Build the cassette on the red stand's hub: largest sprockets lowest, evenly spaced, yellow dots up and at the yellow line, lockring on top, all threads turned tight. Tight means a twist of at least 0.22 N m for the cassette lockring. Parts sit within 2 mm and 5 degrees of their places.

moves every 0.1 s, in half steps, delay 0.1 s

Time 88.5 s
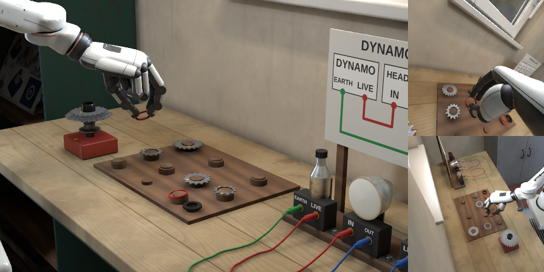C518 R460604632528594517596472497017t522548676i533585677m508588678r485561579l469559572e353525536

R426480565
R427486566501498506500
R428490568493498513500
R430496569483500518500
R441504563476500519500
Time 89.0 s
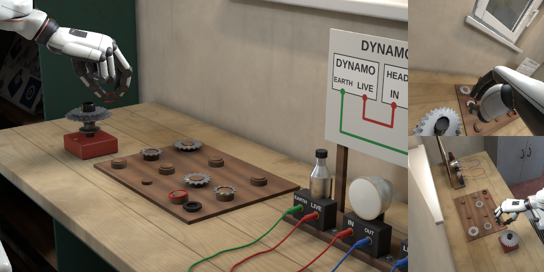C518 R439599650526595519596474497017t523548676i533585677m508588678r485561579l469559572e360524538

R451510553475498520500
R463516538481498515500
R476518524490500510500
R488514511494500506500
R496506502
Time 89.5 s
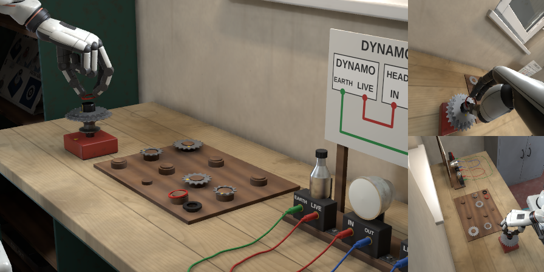C518 R426602662514599501599486499017t523548676i533585677m508588678r485561579l469559572e366523557

Rt500511497i499496499m500494498
Rt500508497i500497499m500495498
hold
hold
R497508495501500502500t500508498
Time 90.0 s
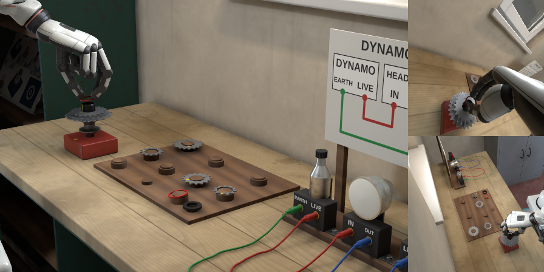C518 R425603662513599500599487500017t523548676i533585677m509588678r485561579l469559572e366524558

R494514494
R497514495
R500508496
R503506496
R505500497
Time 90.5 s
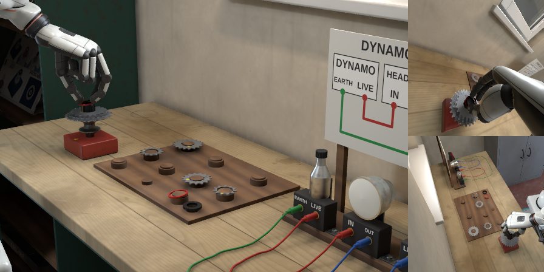C518 R425605662512599500599488500017t522548676i534585677m509587678r485561579l469559572e366524558

R508500498500500504500
R511498499500500509500
R511500499499500512500
R508500498500500513500t500511497i499497500
R504500498501500511500t501513496i499496499m500496498
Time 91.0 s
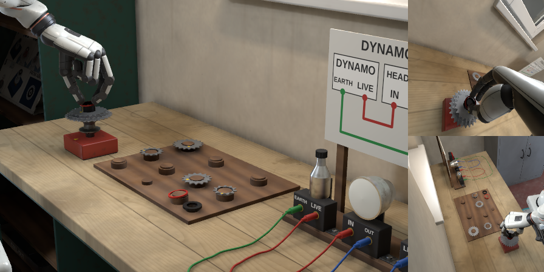C518 R426606662506600499600494500017t522547676i533584676m508586677r485561579l469559572e366524558

R502500499501500506500t501514496m500495498
Rt501512497i499497499m500496498
R499498498501500502500t500509498i500498500m500497499
Rt501510497i500497499m500496498
Rt500508497i500497499
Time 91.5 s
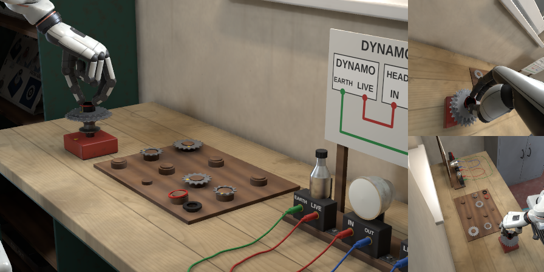C518 R426606662500600500600500500016t522548676i533585677m509587677r485561579l469559572e366524559

Ri499498499m500496499
Rt500497500i500507501m500506500r500499502l501499502
Rt500476502i501519502m500518501r500498504l501499505
Rt500462501i501537501m500535501r500497512l502496508
Rt500466500i500531499m500531500r500498507l501498509
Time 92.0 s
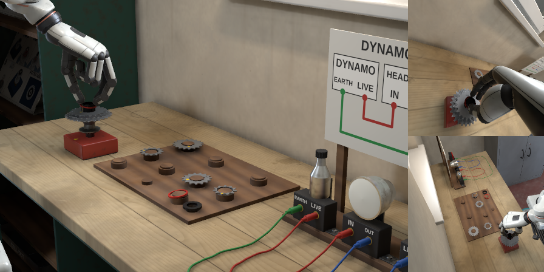C518 R426606662500600500600500500029t522543676i534592678m509594678r486560582l469558575e366524559

Ri499519499
Rr500500503l500500503
Rl500500502
Rr500500503
Rr500499502
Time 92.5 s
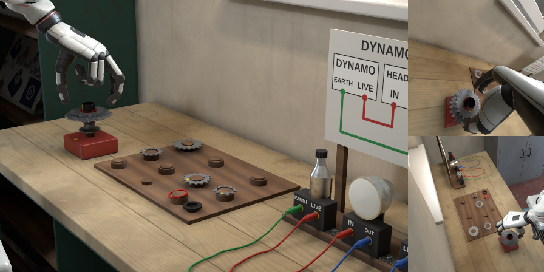C518 R426606662500600500600500500094t522509676i533624678m509625678r486558591l470556584e366524559

Rr500499502
hold
R501494497
R504478498
R510462497502500499500
R530460493511500492500
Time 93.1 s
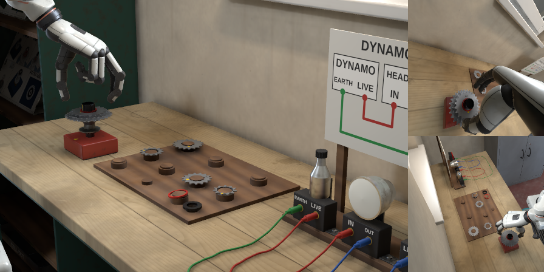C518 R426603662500600500600500500094t522509676i533624678m509625678r486557594l469556585e366524558

R552468486524500485500
R566482483528500480500
R576492482527500479500
R586502483519496481500
R594508486511492483500
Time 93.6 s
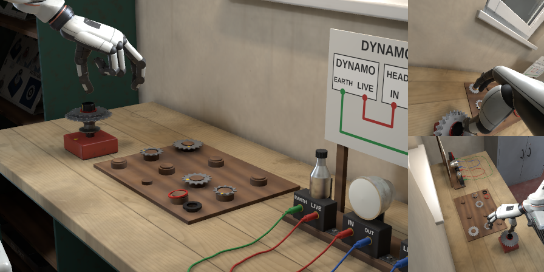C518 R441598660512598518599488499094t522509676i533624678m509625678r486557594l469556585e363523549

R586512488502482483500
R571514489497472486500
R556512490493468488500
R548512492493468488500
R542514494493468490500
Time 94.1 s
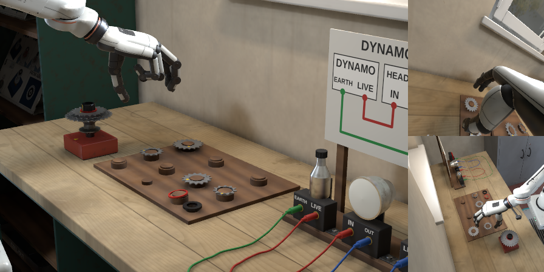C518 R464601658519596522594475523094t522509676i533624678m509625678r486557594l469556585e363523550

R537514494491468491500
R533510494492472493500
R531510495492474498500
R529510496493476499500
R527510495491478500500
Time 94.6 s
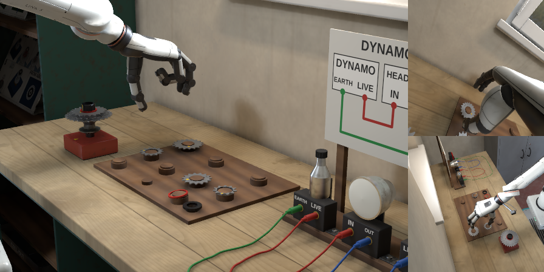C518 R473605657518597518583475551094t522509676i533624678m509625678r486557594l469556585e367523553

R522508495491478500500
R523510497492478502500
R528514497490476503500
R529520498489472506500
R529522498489470508500
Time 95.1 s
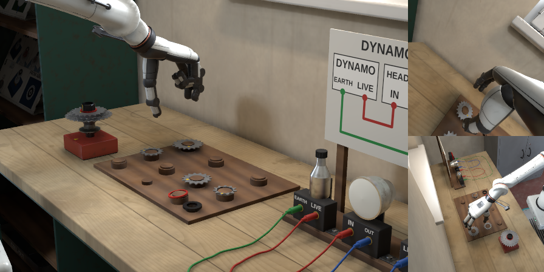C518 R480609656512599511569484570094t522509676i533624678m509625678r486557594l469556585e374524559

R530528497487470509500
R532540496490470510500
R530552497490474512500
R521550498495486507500
R510540497
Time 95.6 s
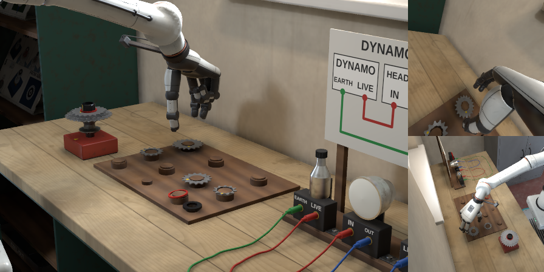C518 R488620655501600501549499587094t522509676i533624678m509625678r486557594l469556585e391529568

R502522495
R500510496500500500500
R499502498
hold
hold
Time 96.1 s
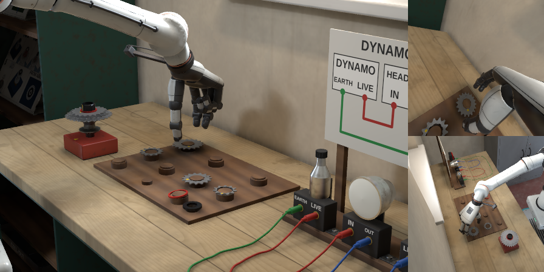C518 R489625655500600501548499588094t522509676i533624678m509625678r486557594l469556585e394531570

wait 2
R497508504t500505500i500498499m500497500
R497520506t500510500i500492499m500491500
R497526504t500506500i500489500m500488500
R498522501501500497500t500505500i500494500m500495500
R499516498t500504500i500496500m500496500
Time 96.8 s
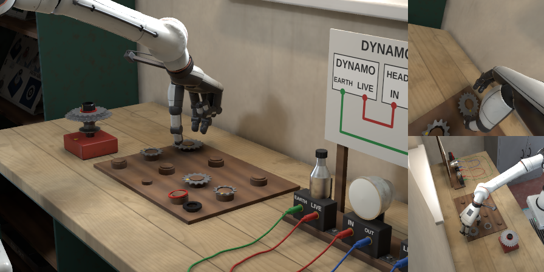C518 R489629656500600501548499588079t522516676i533616678m509617678r486557594l469556585e396531571

R499512498
R499506498t500507500i500496500m500495500r500500499l501500499
Rt500501500i500499500m500499500r500501500l501500500
Rt500508499i500496500m500496499r500500499l501500499
Rt499498500i500501500m500501500r500500501l500500501
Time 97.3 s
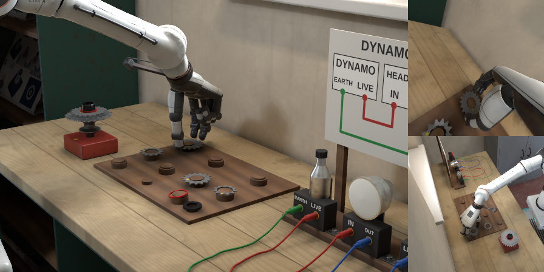C518 R489632657501600501548498588068t522522676i533611678m509611678r486557593l470556584e396532572

Rt499501500i500498500m500498500
Rt500503501i500496501m500493501
Rt500504500i500491500m500491500
Rt500504500i500495500m500496500
Rt500504500i500495500m500497500
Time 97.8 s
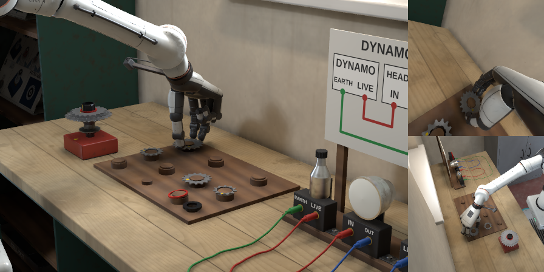C518 R489632657501600501548498588058t521526677i533606678m508605678r486557594l470556585e396532572

hold
Rt500504500
Rt500502500r500500499l501500499
Rt501509499i500496499m500495499r500500496l501500497
Rt501516497i499493498m500492497l501500496
Rt501517497i499492498m500491497r500500496l501500496
